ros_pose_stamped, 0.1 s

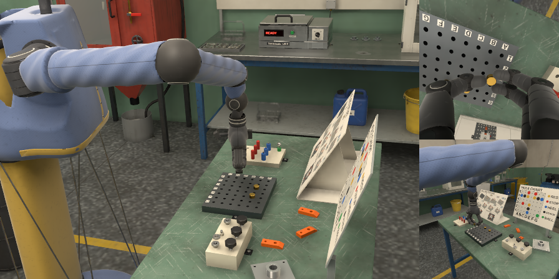R 703 -52 72, 0 0 -100, -8 100 0, 9, tips 0 -16 158, 15 16 159, -15 16 159. Base. Camera 871 -1678 945, -15 90 -42, 99 14 -6
pose: {position: {x: 0.7033, y: -0.0522, z: 0.0724}, orientation: {x: 0.038, y: -0.999, z: -0.002, w: 0.001}}
gripper: {position: 0.0093}
thumb: {thumb_x: 0.0000, thumb_y: -0.0159, thumb_z: 0.1577}
index: {index_x: 0.0152, index_y: 0.0161, index_z: 0.1593}
middle: {middle_x: -0.0152, middle_y: 0.0157, middle_z: 0.1593}
base: {forward: 0.0000, left: 0.0000, turn_left: 0.000}

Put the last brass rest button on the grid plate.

pose: {position: {x: 0.7032, y: -0.1036, z: 0.0691}, orientation: {x: 0.037, y: -0.999, z: 0.000, w: 0.003}}
gripper: {position: 0.0061}
thumb: {thumb_x: 0.0000, thumb_y: -0.0140, thumb_z: 0.1567}
index: {index_x: 0.0152, index_y: 0.0149, index_z: 0.1589}
middle: {middle_x: -0.0152, middle_y: 0.0145, middle_z: 0.1588}
base: {forward: -0.0001, left: 0.0002, turn_left: 0.000}
